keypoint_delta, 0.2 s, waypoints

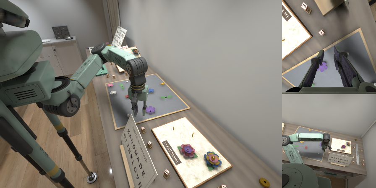R -23 461 487, 1 100 0, -97 1 23, 30. Base. Camera 1406, -2 58 81, 100 4 0

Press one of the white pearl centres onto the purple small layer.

R456507531497500498498499500 B500500500
